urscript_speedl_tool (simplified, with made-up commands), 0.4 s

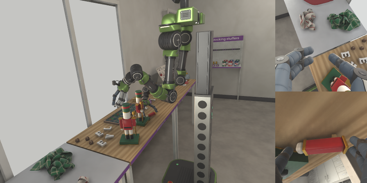R 64 715 1539, 37 85 -38, 89 -21 40, 115, tips 0 -67 145, 12 65 147, -12 65 147. L -170 371 981, -48 82 -31, -54 0 84, 30, tips 0 24 146, 12 -23 147, -12 -23 147. Base. Camera 1597, -3 30 95, 100 9 0

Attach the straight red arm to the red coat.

right: speedl(in_tool([0.000, 0.000, 0.000, 0.00, 0.00, 0.00]), a=5)
right: rq_move(57)
right: set_thumb([0.000, 0.032, 0.002])
right: set_index([0.000, -0.027, 0.000])
right: set_middle([0.000, -0.027, 0.000])
left: speedl(in_tool([0.000, 0.000, 0.000, 0.00, 0.00, 0.00]), a=5)
left: rq_move(194)
left: set_thumb([0.000, 0.000, 0.000])
left: set_index([0.000, 0.000, 0.000])
left: set_middle([0.000, 0.000, 0.000])
set_base([0.000, 0.000, 0.000])
